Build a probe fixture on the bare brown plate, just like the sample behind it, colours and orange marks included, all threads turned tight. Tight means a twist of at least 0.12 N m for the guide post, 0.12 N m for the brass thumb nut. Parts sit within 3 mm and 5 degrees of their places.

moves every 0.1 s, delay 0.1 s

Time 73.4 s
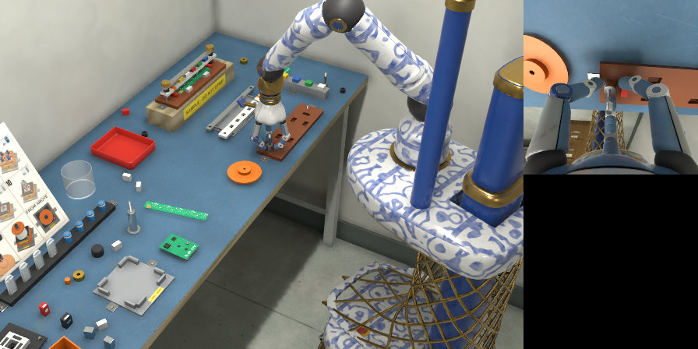C540 R504811651500600500578500562027t500478646i519511646m482511646e546688615

R500499500500483500500
R500500500500487500500
R500500500500494500500
R500500500500498500500
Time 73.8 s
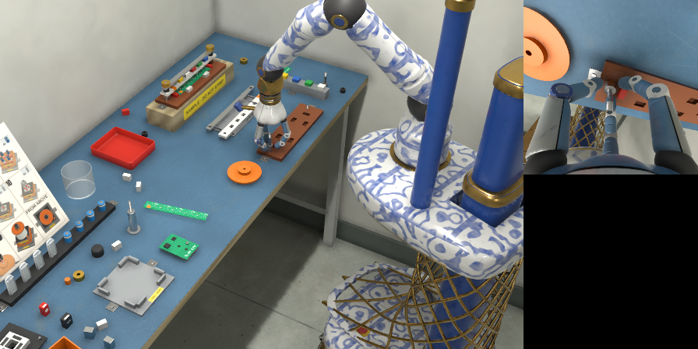C540 R505811652500600500564500577027t500478646i519511646m482511646e546687617

hold
hold
R500501500i499500500
R499501499t500505498i492496497m507496497
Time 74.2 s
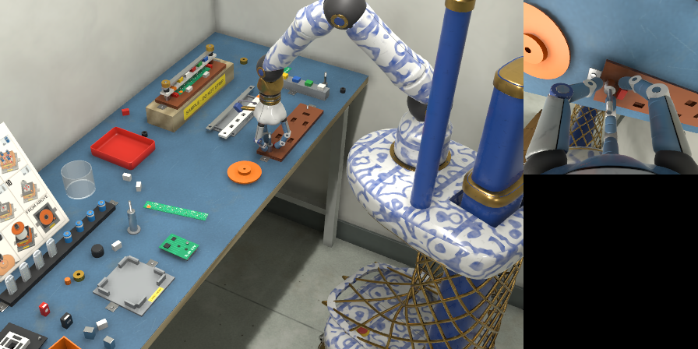C540 R504811651500600500563500577027t500478646i519511646m482511646e546687617

R499501499t500501500i498499500m501499500
Rt500503501i497498501m503498501
Rt500502501i499499501m497502501
Rt500503501i497498501m498501501
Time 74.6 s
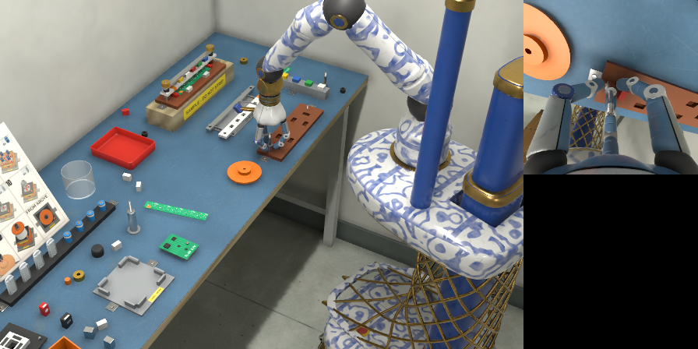C540 R504811651500600500563500577020t500482646i515509647m484509647e546688617

Rt500505500i496497500
Rt500505500i496498500
Rt500505500i495497500
Rt500505498i492496496m507496497
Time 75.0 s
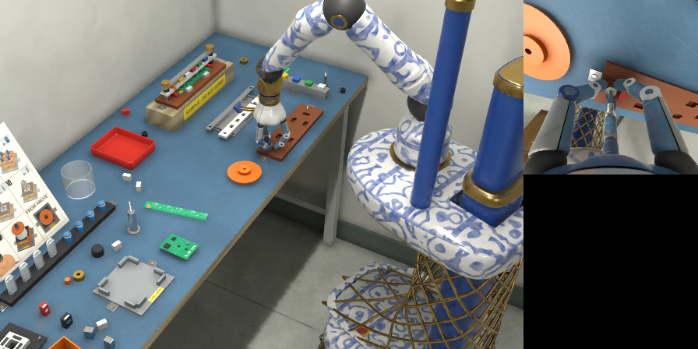C540 R504811651500600500563500577017t500486647i512507647m483510647e546688617

Rt500512493i484490489m516491491
Rt500518489i476486482m523487485
Rt500522486i473484478m525486482
Rt500518489i476486482m521488486
R501499500500502500500t500520488i474485480m524486484
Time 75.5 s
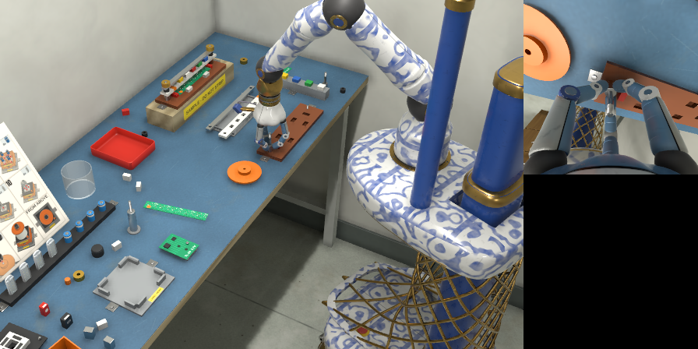C540 R504811651500600500564500577011t500487646i511506646m486508645e546688617

R501499500500505500500t500522486i471483477m527485481
R501499500500511500500t500523485i470483475m527484480
R501499500500516500500
R500499500500520500500t500518489i475487482m520487487
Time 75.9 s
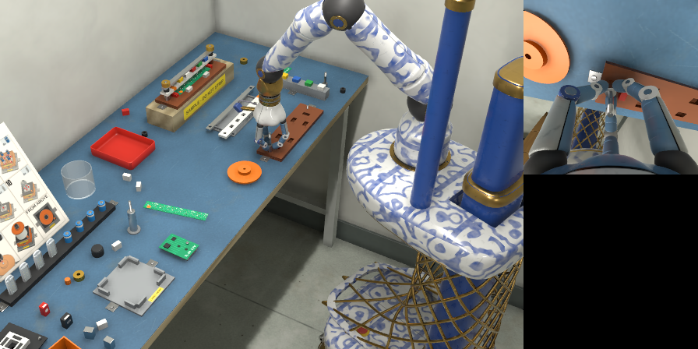C540 R504811651500600500572500570011t500487646i511505646m487509645e546688616

R500499500500523500500t500516491i477489484m517487489
R500499500500524500500m516486489
R501499500500523499500i476491485m516484489
R501499501500518500500t500517490i474492483m516482488
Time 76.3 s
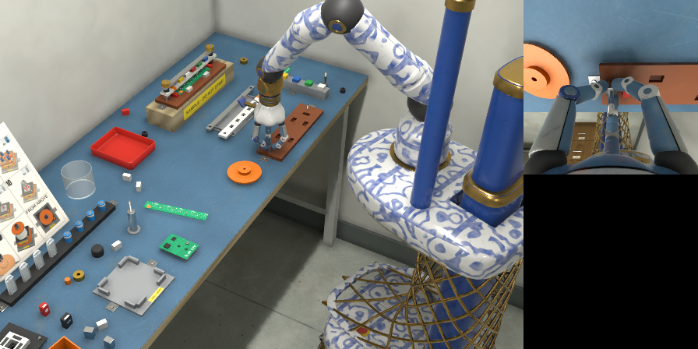C540 R504811651500600500590500543011t500488646i513502646m489511645e544689613

R500499501500512500500t500520488i470492480m518480485
R500499501500509500500t501522486i467491477m520478482
R500499500500508500500t501523485i467491476m521476480
R500499500500508500500t501523485i467492476
